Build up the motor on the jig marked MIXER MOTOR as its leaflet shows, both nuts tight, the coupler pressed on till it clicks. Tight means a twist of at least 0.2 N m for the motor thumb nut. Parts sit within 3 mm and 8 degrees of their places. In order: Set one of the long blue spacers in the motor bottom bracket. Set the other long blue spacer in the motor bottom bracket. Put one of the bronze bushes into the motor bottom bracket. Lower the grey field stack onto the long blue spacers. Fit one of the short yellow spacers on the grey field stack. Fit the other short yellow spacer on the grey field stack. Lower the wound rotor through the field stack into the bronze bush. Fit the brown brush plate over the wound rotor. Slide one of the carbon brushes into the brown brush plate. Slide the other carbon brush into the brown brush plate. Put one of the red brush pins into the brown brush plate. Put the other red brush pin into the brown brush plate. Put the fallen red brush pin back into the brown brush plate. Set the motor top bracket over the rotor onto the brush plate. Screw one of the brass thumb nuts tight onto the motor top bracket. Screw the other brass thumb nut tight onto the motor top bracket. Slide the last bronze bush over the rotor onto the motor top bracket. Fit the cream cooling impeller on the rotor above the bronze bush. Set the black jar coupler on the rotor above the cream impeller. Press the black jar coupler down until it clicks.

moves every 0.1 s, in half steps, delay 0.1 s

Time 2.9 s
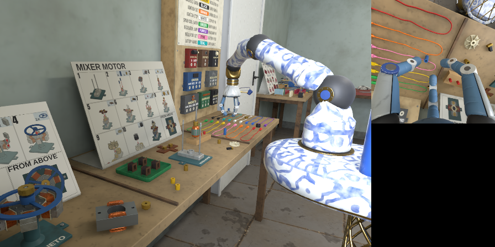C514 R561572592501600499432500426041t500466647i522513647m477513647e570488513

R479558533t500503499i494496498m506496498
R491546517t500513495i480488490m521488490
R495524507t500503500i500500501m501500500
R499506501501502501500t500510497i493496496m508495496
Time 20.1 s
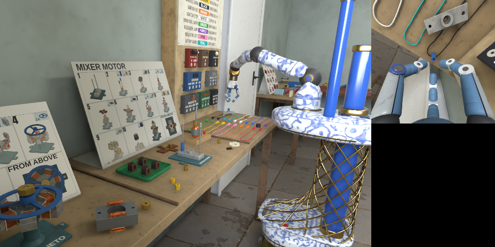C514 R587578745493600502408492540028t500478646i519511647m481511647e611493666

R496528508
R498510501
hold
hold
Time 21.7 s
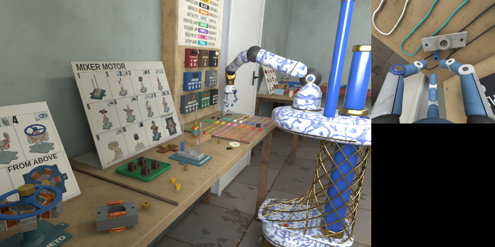C514 R583583732504600507403502523028t500478646i519511647m481511647e603493655

hold
hold
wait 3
R501512494499500498500
R500526490
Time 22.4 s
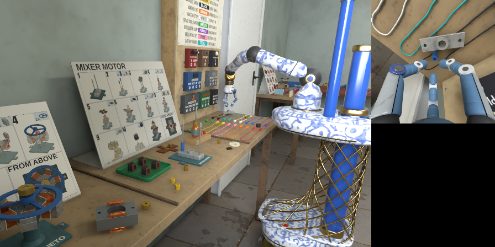C514 R583583732504600506403502524028t500478646i519511647m481511647e603493655

R498534491
R499532496
R502526499
R502520499
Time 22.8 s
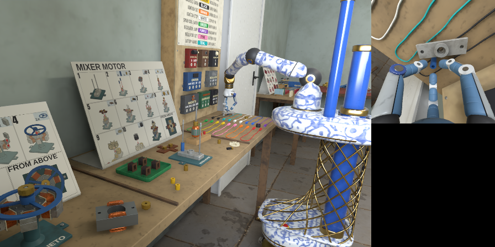C514 R583590730505600506403503524028t500478646i519511647m481511647e602495655

R500510500
hold
Rt500498501
hold
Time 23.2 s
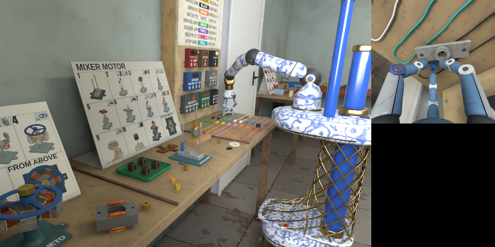C514 R583592730505600506403503524027t500479646i519511647m481511647e601497655

hold
Rt500500501i497498500m502499500
Rt500503501i495497500m504498500
hold
Rt500504500i495497500m504498500
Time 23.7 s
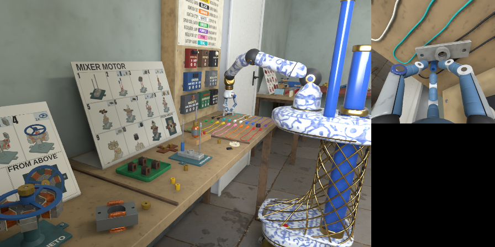C514 R583592730505600506403503524023t500481646i516510647m483510647e601497655

Rt500505500i496497500m504497500
Rt500505500i496497500m504497500
Rt500504500i496496500m504497500
Ri498498500m502499500
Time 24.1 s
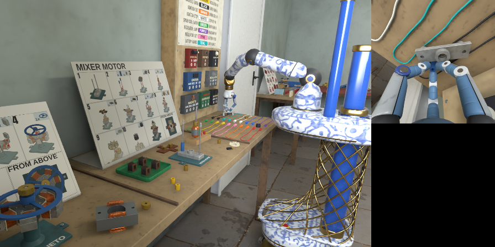C514 R583592730505600506403503524013t500486646i511507647m487507647e601497655

Rt500502498i496497497m505498497
Rt500506497i492495495m509495495
Rt500507496i491494494m510495494
Rt500505498i493496496m507496497
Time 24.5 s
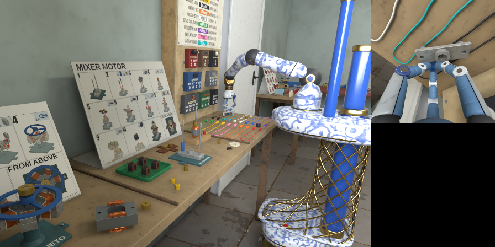C514 R583592730504600506403503524010t500486646i510506647m488507646e601497655

hold
Rt500505498
Rm507496496
hold
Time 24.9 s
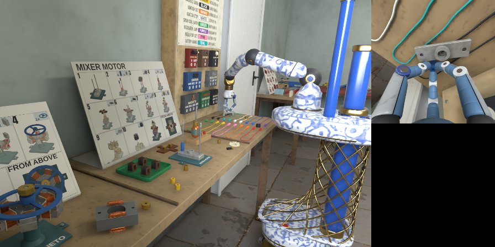C514 R583592730504600506403503524010t500486646i510506646m488506647e601497655

hold
hold
hold
hold
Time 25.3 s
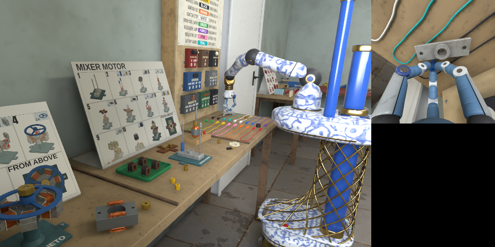C514 R583592730504600506403503524010t500486646i510506646m488506646e601497655

R502476499
R502450496e503474487
R502428483498498501500e505458475
R502416467e506444464
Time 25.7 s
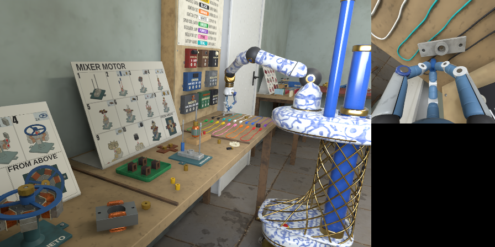C514 R583585729504600506403503523010t500486646i510506646m488506646e602494654

R504416448498498501500e508434450
R504424432496498501500t500507497i492494495m507495496
R505432421496498501500t500508496i491494494m509495495
R506436415496498501500i491493494m509494495
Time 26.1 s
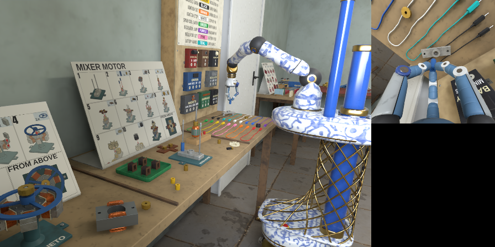C514 R583568718502600504402501522010t500486646i510506646m488506646e604480643

R506440412496498501500
R504440414496498501500e529444428
R504440414496496501500
R504440414
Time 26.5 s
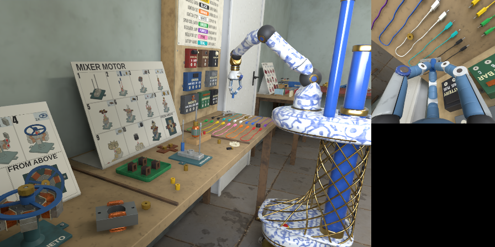C514 R584555699500600502402500520010t500487646i510506646m488506646e609466628

R505444418497498500500
R505448424496498501500
R503458441
R503470459e524484473
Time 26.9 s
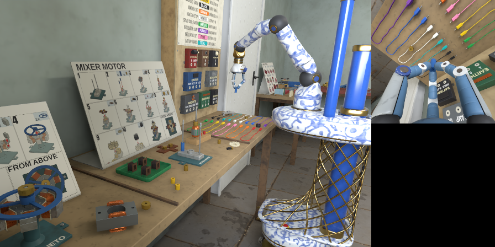C514 R585544683499600501402499518010t500487646i510506646m488506646e620455615

R499486477
Rt500506497i495496497m506497497
hold
R501500502
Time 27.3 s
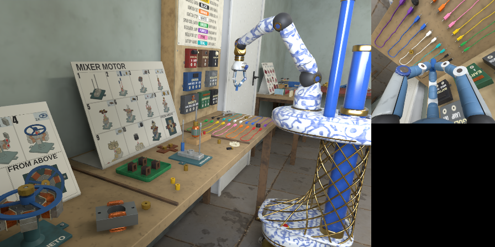C514 R585541678500600500402500518010t500486646i510506646m488506646e623453611

Ri494495497m506496497
B500502500
B499504500
B499508500
